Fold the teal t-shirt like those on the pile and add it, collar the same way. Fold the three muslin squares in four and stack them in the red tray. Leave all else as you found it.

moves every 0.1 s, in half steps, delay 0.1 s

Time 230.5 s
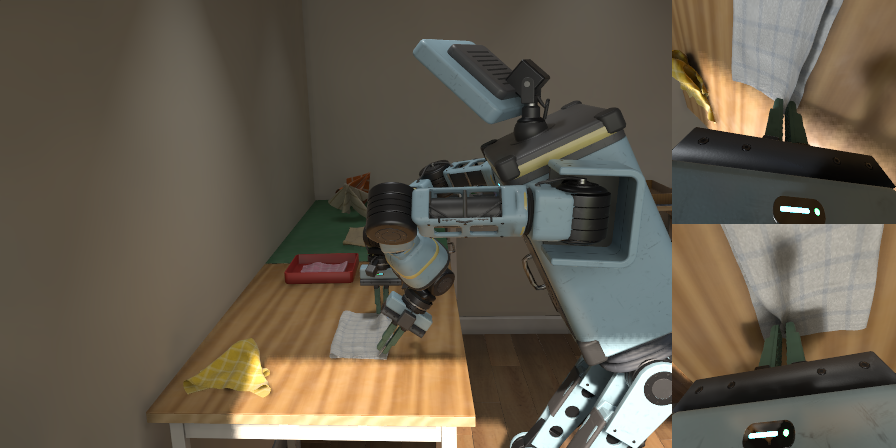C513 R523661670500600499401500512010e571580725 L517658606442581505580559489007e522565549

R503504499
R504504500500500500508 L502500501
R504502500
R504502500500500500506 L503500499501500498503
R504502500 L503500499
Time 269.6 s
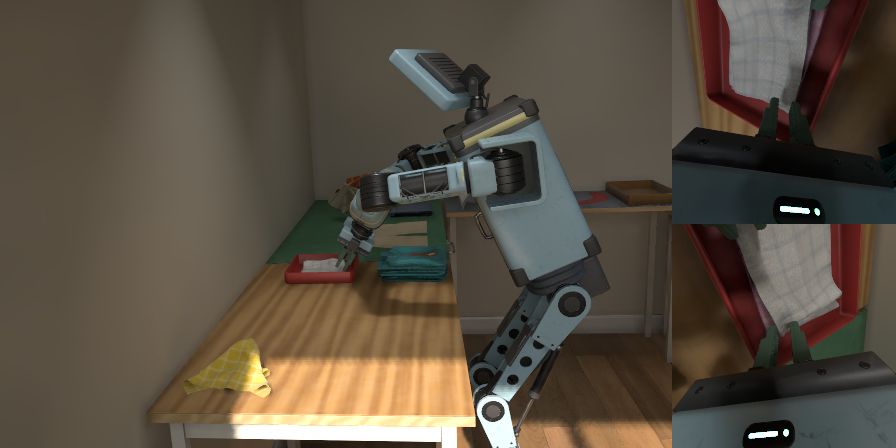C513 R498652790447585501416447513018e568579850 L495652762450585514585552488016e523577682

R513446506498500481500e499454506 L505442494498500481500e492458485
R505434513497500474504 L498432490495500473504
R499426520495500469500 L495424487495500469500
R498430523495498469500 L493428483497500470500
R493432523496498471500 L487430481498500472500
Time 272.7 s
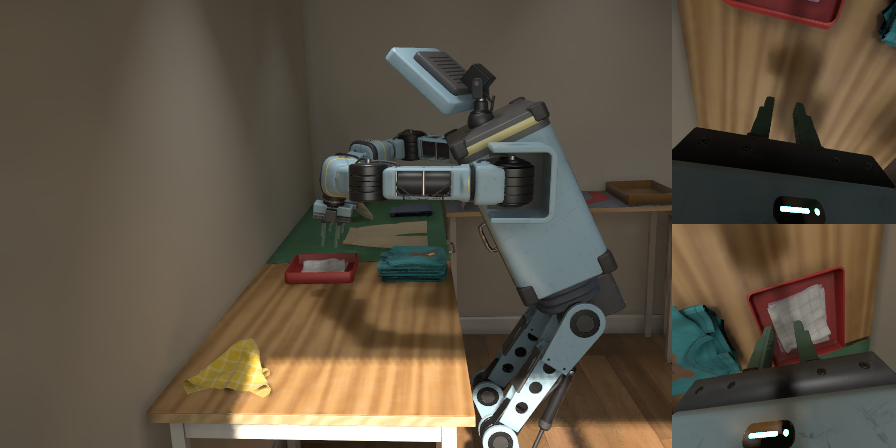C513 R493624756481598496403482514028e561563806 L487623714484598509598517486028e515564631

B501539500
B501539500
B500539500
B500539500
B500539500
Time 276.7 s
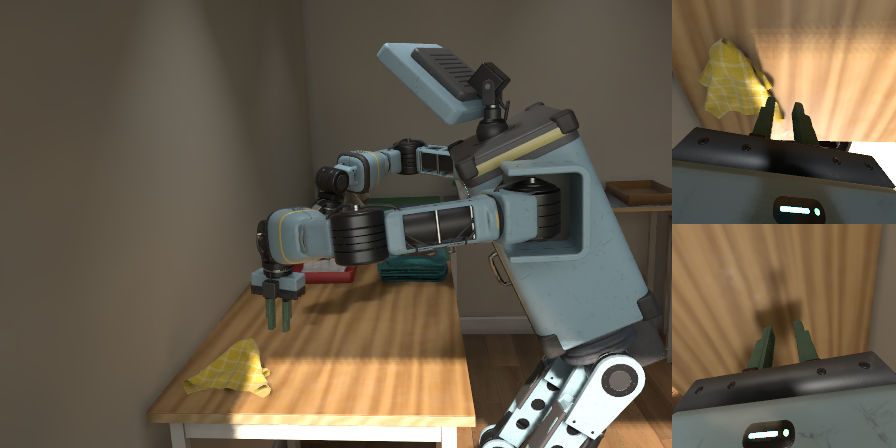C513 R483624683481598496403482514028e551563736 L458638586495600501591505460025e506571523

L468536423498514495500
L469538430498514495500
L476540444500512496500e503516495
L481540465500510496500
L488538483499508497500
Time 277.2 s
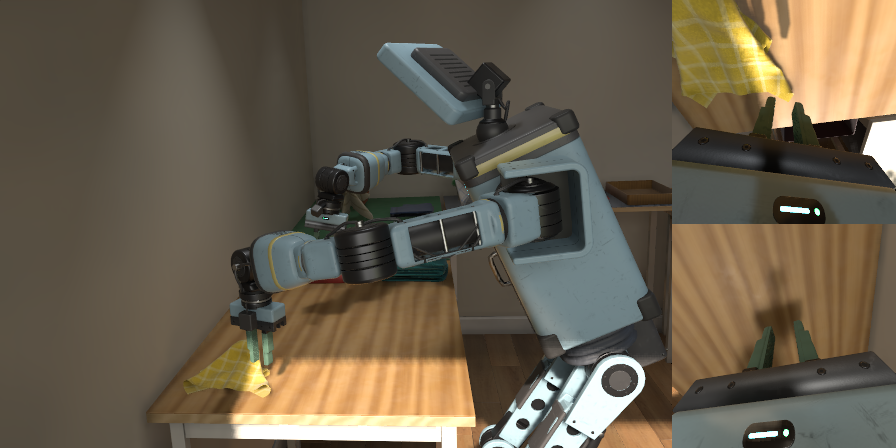C513 R483624683481598496403482514028e551563736 L450648568500600500586500449025e508576519

L495536496
L497530501
L497522501
L498516499
L498508499
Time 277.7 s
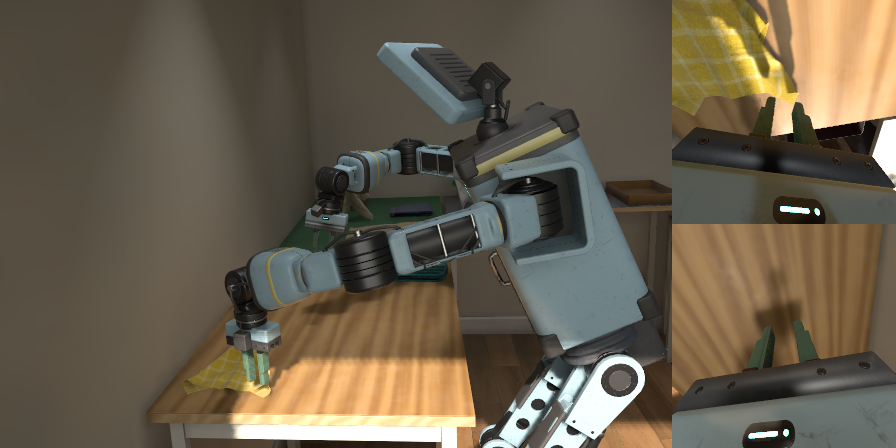C513 R483624683481598496403482514028e551563736 L449656567501600500585499447025e508581522

hold
hold
L498502499
L497508496
L497514496
L499516497
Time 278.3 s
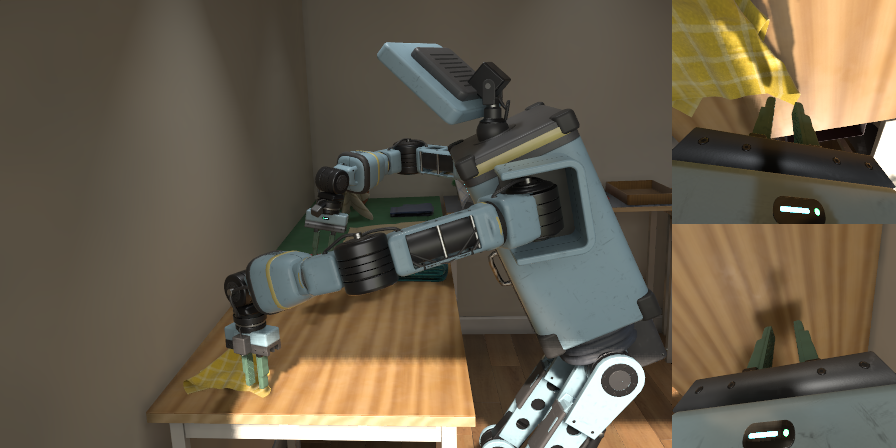C513 R483624683481598496403482514028e551563736 L448658566501600500585499447025e508582523

L500518500
L500518500
L500516500
L500510500
L500506500
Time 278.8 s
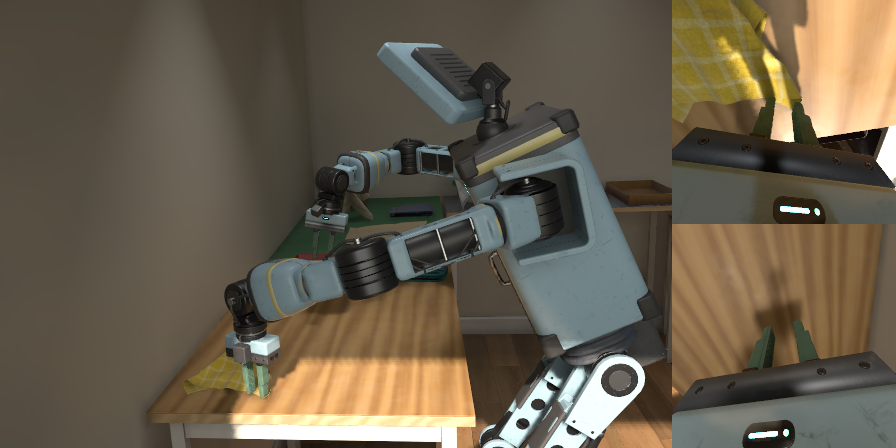C513 R483624683481598496403482514028e551563736 L448662566501600500585499447025e508584524

L500506500
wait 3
L501506498500500500495
L500506500
hold
hold
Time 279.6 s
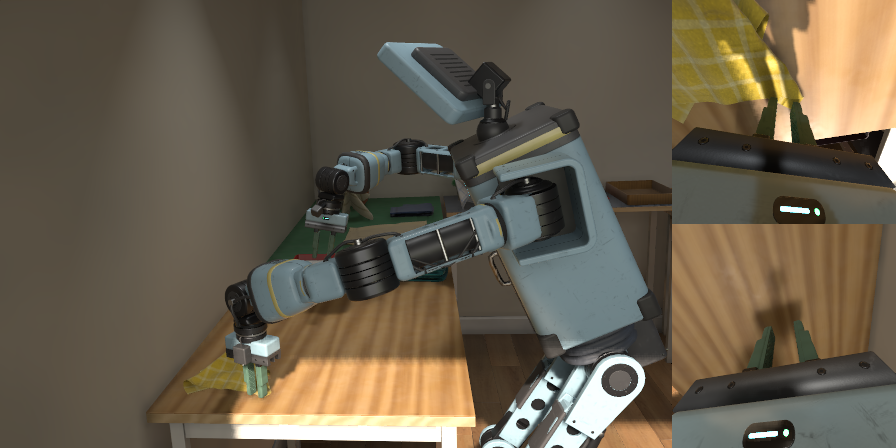C513 R483624683481598496403482514028e551563736 L448662566500600501585500447019e508584524

L501506498499500497497
hold
L501506498
hold
hold
L500506500498500499496
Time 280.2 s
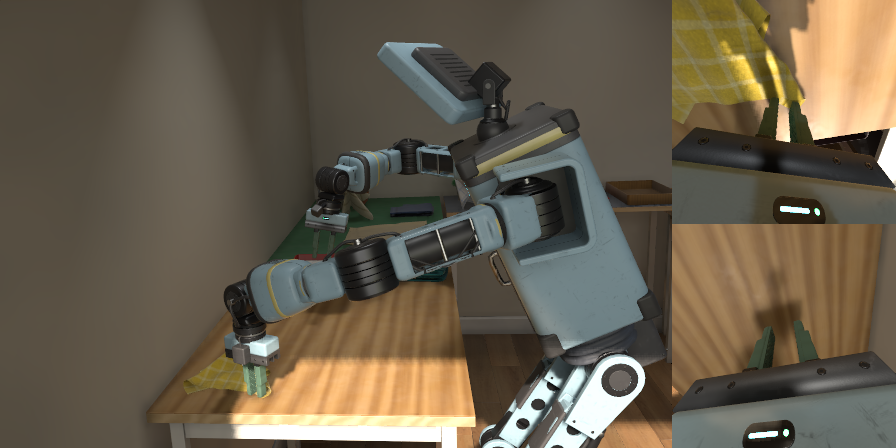C513 R483624683481598496403482514028e551563736 L448662566501600501585499447016e508584524

hold
hold
hold
L501506498500500500497
hold
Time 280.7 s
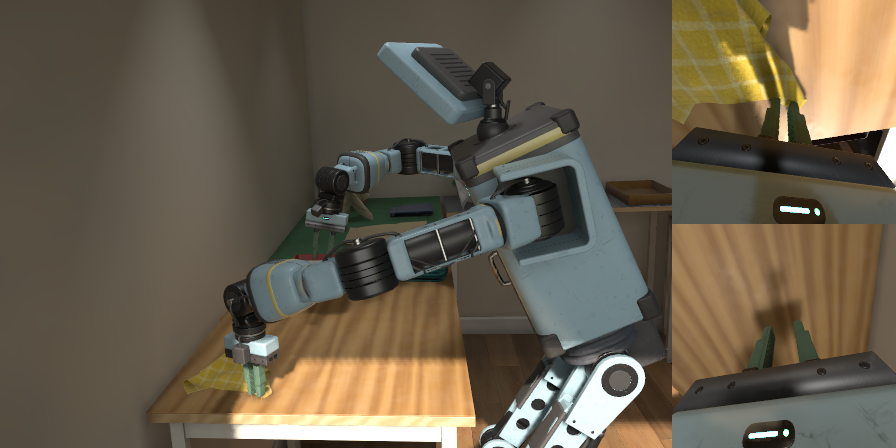C513 R483624683481598496403482514028e551563736 L447662567501600501585500447008e508584524

hold
L501506498498500499497
hold
L502506501498500499506
hold
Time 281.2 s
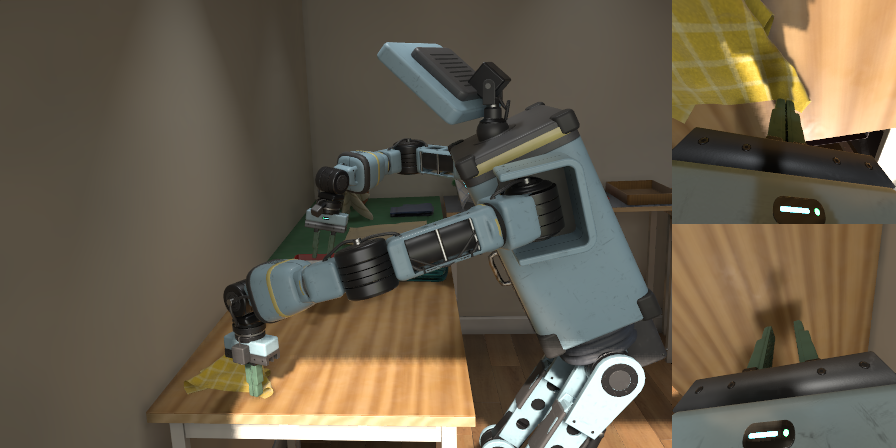C513 R483624683481598496403482514028e551563736 L447662567501600500585500447002e508584525

hold
L501506498501500498495
hold
hold
hold
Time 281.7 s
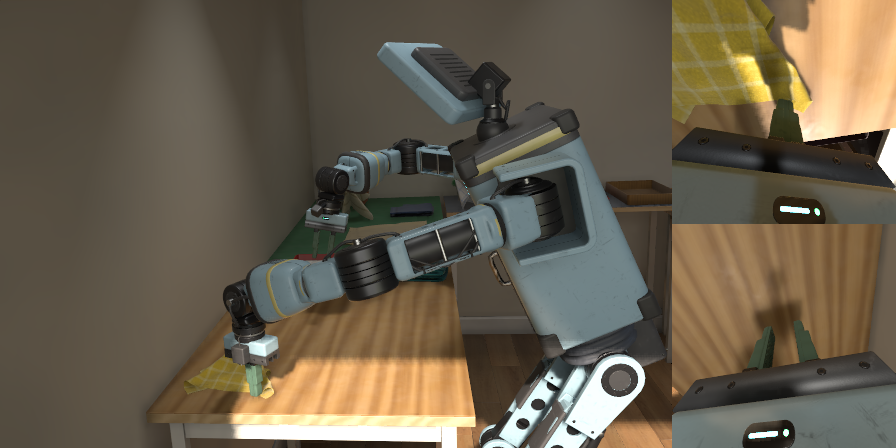C513 R483624683481598496403482514028e551563736 L447662567501600501585500447000e508584525

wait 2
L501502498
L501498498498500499510
L501494498500500500508
L502490501499500502515
L504492497501500503500
L507496494503500504510
L508498493503500504500
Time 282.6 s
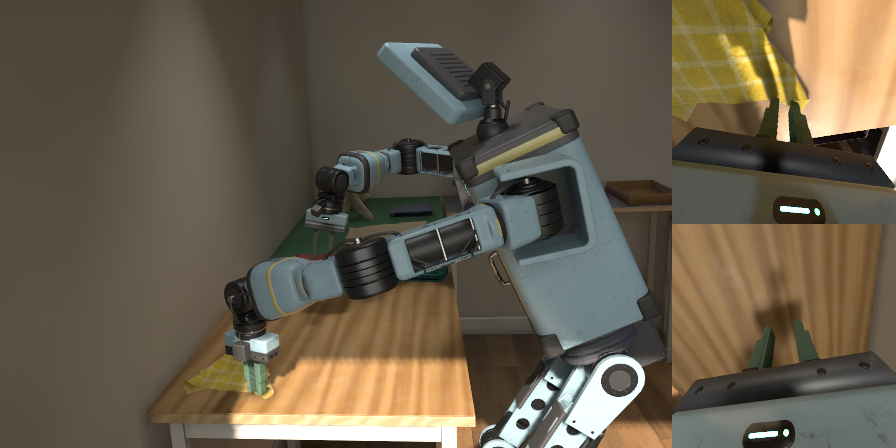C513 R483624683481598496403482514028e551563736 L448661566500600501585501447022e508583521

L505500494503500504500e503490484
L502504496e502494492
L501508498
L502512501
L500508500
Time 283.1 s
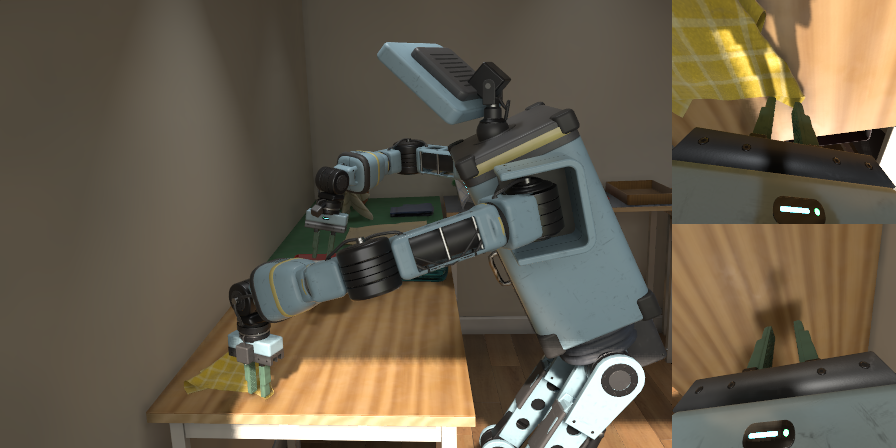C513 R483624683481598496403482514028e551563736 L449662565498600502585503447024e509583519

L500506500
L500506500
hold
hold
hold
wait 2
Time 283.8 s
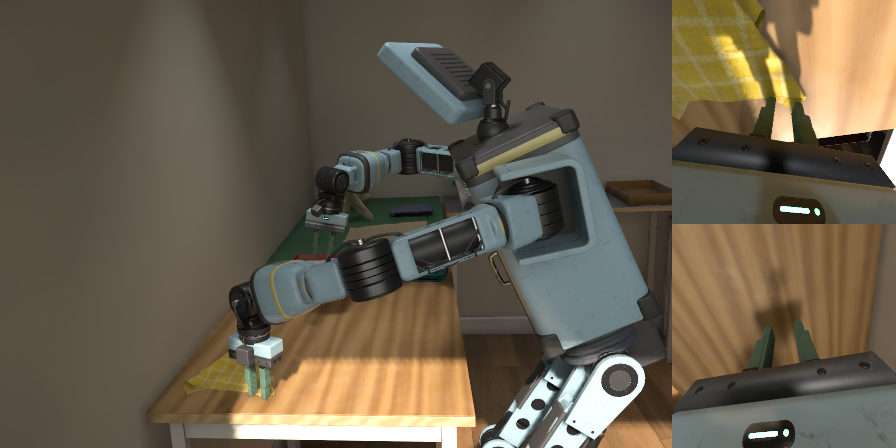C513 R483624683481598496403482514028e551563736 L449662565498600502585503447024e509583520

L497508501499500502496
L496508503
L496508503500500500492
L496508503
L496508503500500500497
L496508503
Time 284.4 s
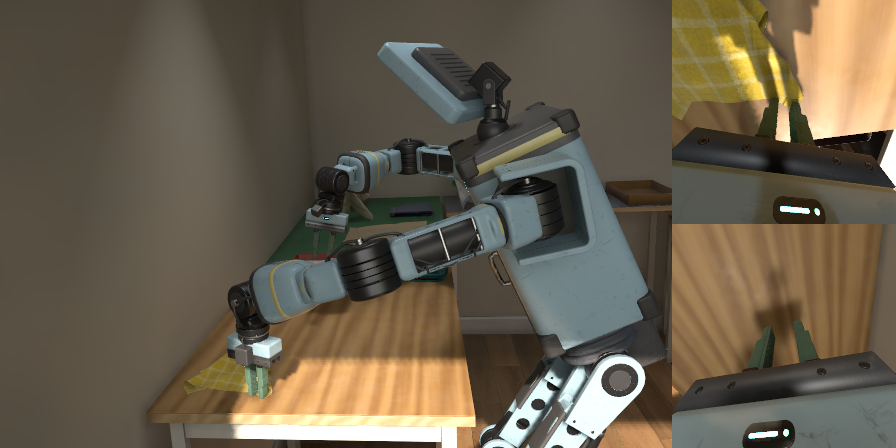C513 R483624683481598496403482514028e551563736 L448662566498600502585503447014e509583521

L497508501500502500496
L497508501
L497508501500500500497
L495508502
L496508503500500500497
